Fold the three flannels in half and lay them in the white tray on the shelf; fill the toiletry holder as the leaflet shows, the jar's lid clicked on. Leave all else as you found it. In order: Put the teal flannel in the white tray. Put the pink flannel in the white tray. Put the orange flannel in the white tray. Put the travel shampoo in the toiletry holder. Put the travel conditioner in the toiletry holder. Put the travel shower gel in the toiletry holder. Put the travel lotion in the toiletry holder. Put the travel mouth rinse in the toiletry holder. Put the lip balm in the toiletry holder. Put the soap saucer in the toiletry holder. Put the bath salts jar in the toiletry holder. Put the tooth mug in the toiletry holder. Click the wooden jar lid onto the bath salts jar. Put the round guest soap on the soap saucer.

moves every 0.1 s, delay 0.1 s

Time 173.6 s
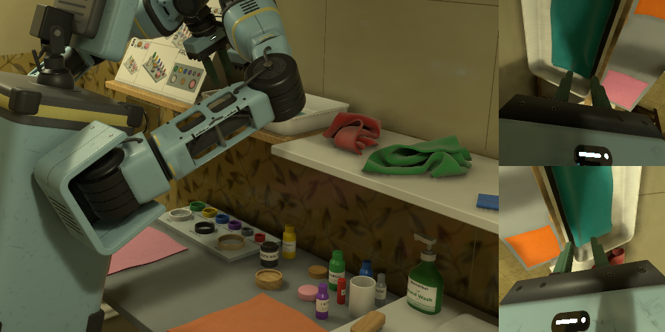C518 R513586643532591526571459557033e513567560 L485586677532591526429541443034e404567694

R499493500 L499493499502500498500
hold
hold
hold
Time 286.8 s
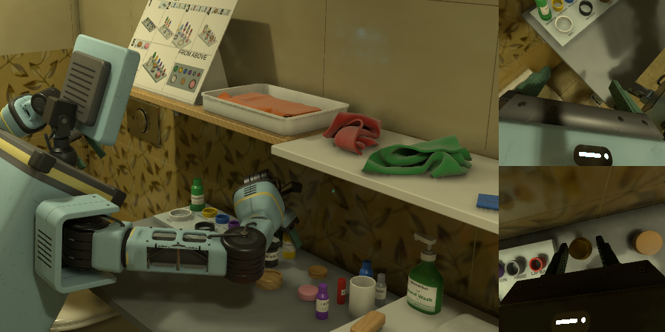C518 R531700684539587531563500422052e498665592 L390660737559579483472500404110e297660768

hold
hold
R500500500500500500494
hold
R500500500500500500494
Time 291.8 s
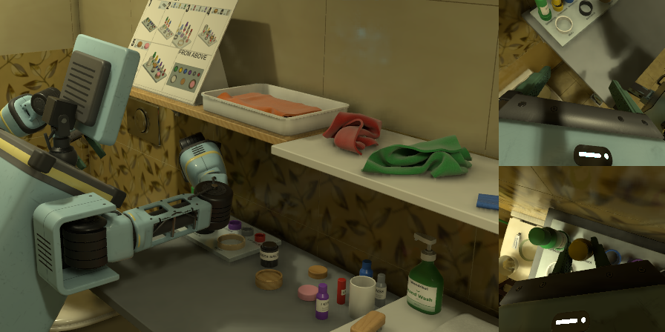C518 R474692750519586547593500463034e479659650 L390660737559579483472500404110e297660768

R500503498
R500504499
R500505500
R500506500
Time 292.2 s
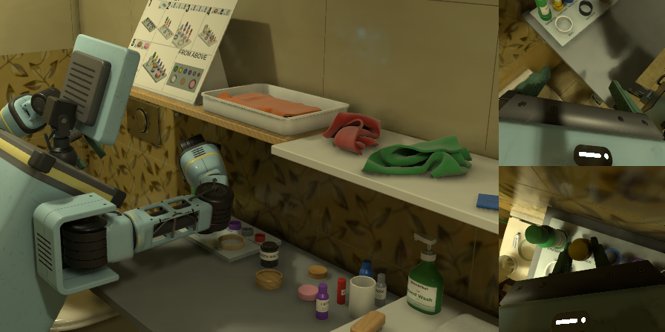C518 R474693749519586547593500463034e480660649 L390660737559579483472500404110e297660768

R500506500
R500505500
R500505500
R500504500
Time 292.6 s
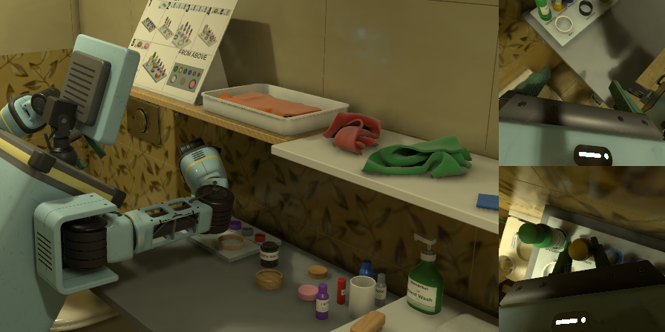C518 R474696749519586547593500463034e480662649 L390660737559579483472500404110e297660768

R500503500
R500503500
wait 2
R500502500499500500510
hold
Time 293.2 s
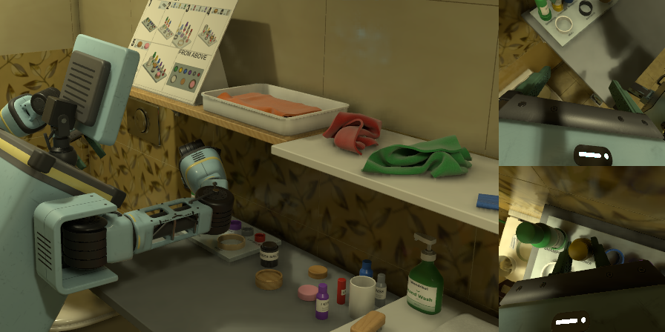C518 R474697749519586547593500463034e480662649 L390660737559579483472500404110e297660768

R500500501
hold
hold
R500500500
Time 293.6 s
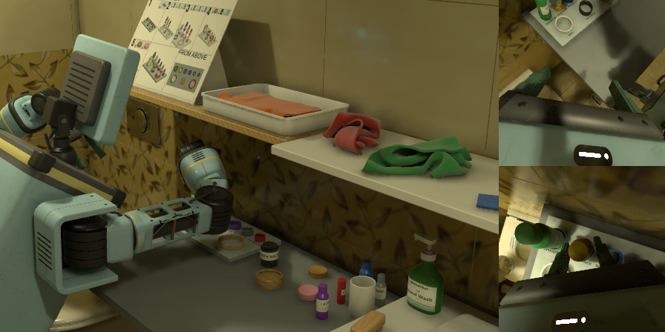C518 R474697749519587546593499463044e480662649 L390660737559579483472500404110e297660768

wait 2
R499496498e502496496
R498491495e503493496
R497484491e505491493
R496479488e506489492
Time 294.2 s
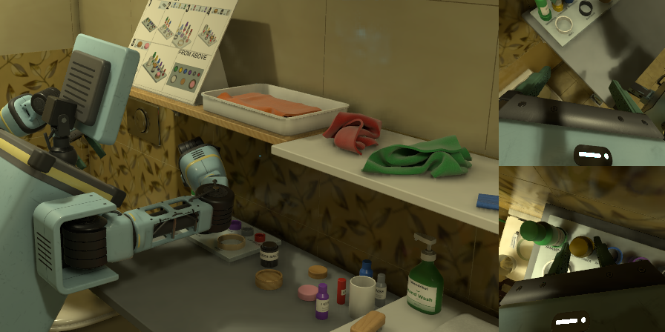C518 R474694748519587546593499463044e480660649 L390660737559579483472500404110e297659768

R496476484e507488491
R499478479500502500500e510489486
R504484472500504500500
R509489465500506500500
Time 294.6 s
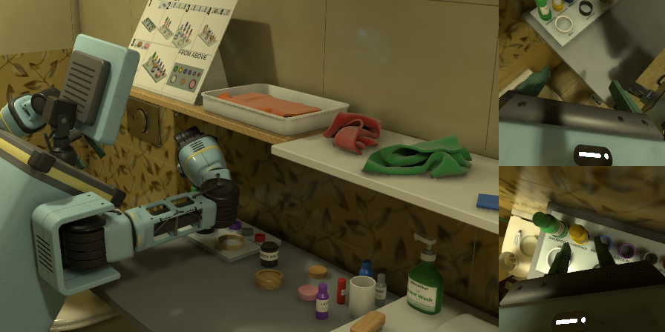C518 R473685740520586546592499461044e484656644 L390661737559579483472500404110e297660768

R513493459500508501500
R516497455499510501503
R519499454499510500500e516498463
R521499456500510500500
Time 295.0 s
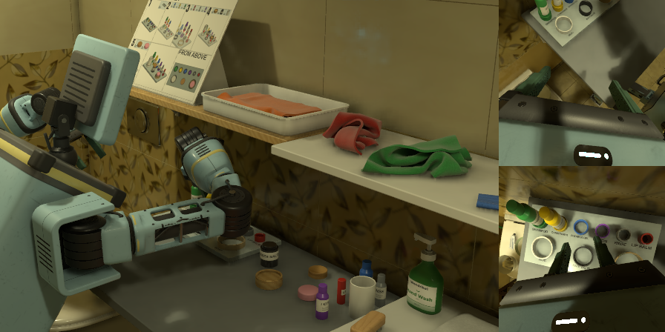C518 R479682721526586543587500450047e491655630 L390660737559579483472500404110e297660768

R525500459500511501500
R529501461499511501500
R531501462499511500500
R532501462499511500500e506499463
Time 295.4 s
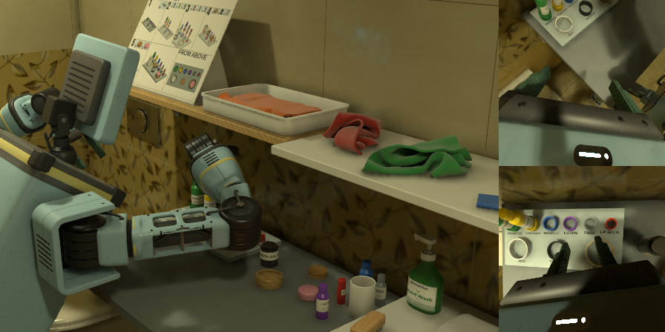C518 R490681703532586539577500436047e497656614 L390660737559579483472500404110e296659768

R533501463500511500500
R533501463500511500500
R533501463499511500500
R533501463500512500500
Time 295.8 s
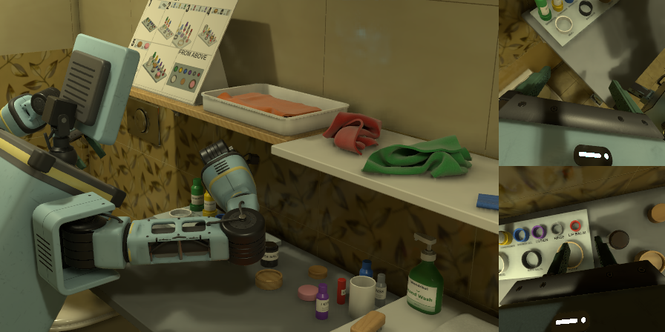C518 R505682686538586533565500424047e499657597 L390660737559579483472500404110e296659768

R532501463500512500500e498501466
R532501463500511500500e496498469 Le498499500
R533500463499511500500e495498470
R533500462499511500500 Le498498499
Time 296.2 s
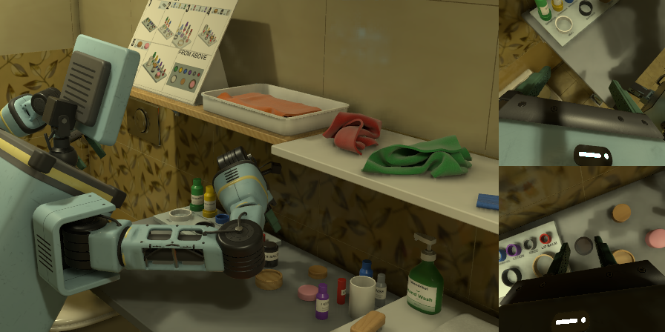C518 R519682669543586526551500414047e498657583 L390660737559579483472500404110e297660768

R532502463500511500500
R533502465500511500500
R533502468500510500500
R533503471500510500500
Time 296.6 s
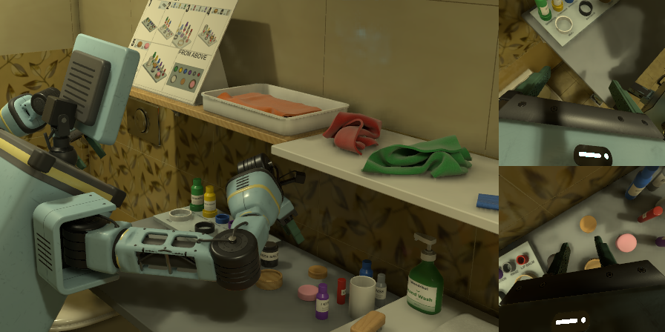C518 R534683653546587518536500407047e495658571 L390660737559579483472500404110e296659768

R533503474500509499500
R533503475500508499500
R533503476500508500500e498498495
R533504476500509500500 Le499500500
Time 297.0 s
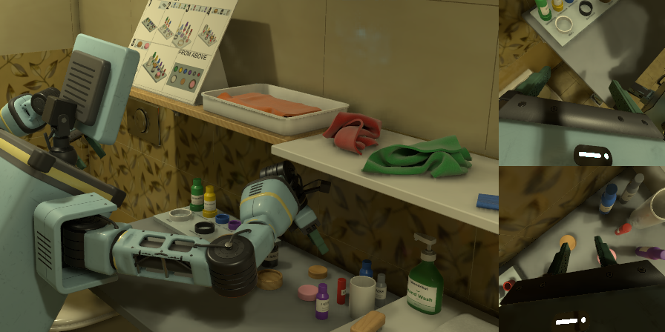C518 R548684641549587512523500403047e493659567 L390660737559579483472500404110e296659768

R532503477499508499500
R529503479499507499500
R521502485500505500500
R513502490500503500500
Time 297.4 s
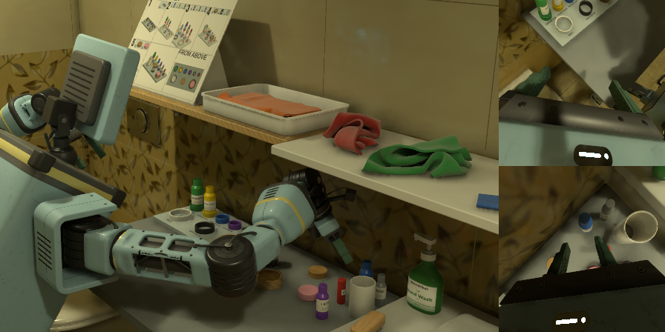C518 R561686631550587506512500401047e493659566 L390660737559579483472500404110e296659768

R506501495
hold
hold
R500500501500501500500
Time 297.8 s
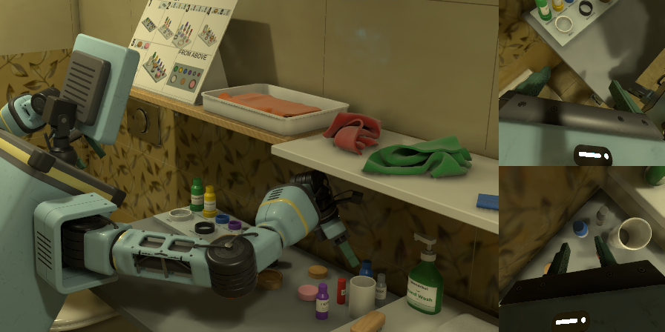C518 R564686629550587505510500401047e493659566 L390660737559579483472500404110e296659768

hold
hold
R502502500
R506506500500500500497
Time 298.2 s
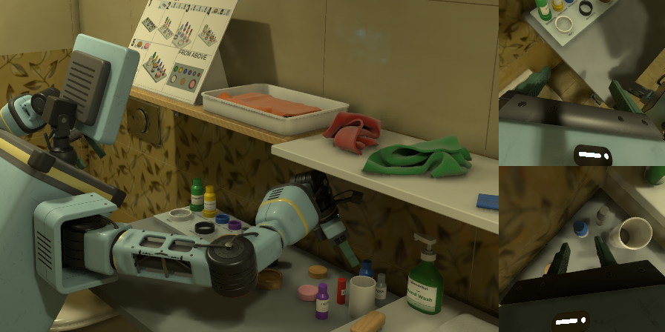C518 R564686630550587504509500400047e493659567 L390660737559579483472500404110e296659768

R511511501
R514514501
R515516501
R514516502
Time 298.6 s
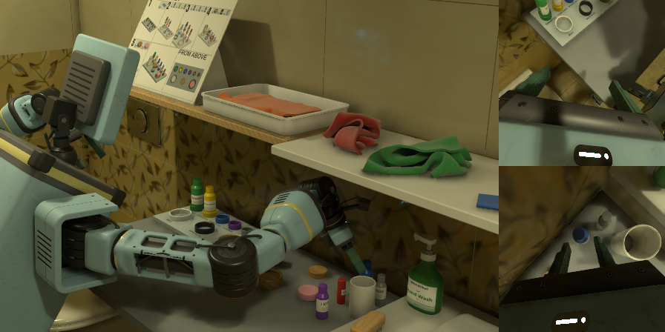C518 R569691630550587504509500400044e494660569 L390660737559579483472500404110e296659768

R512515501e502502506
R510514501e501501504
R508512501
R506511501
